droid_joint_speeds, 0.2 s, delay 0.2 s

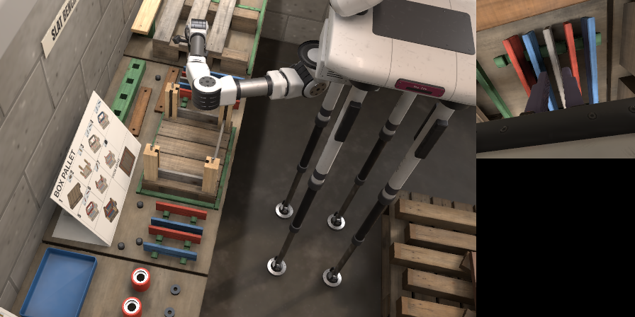R joints -34 92 98 113 91 82 -79, 659 -172 97, 0 0 -100, 0 -100 0, 20. Torso joints 683. Base. Camera 413 1268 1583, 0 -59 -81, -98 -17 12

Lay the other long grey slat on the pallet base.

[-0.08, -0.02, 0.10, 0.48, 0.13, -0.05, -0.41, 0.82, 0.000, 0.000, 0.000, 0.00]
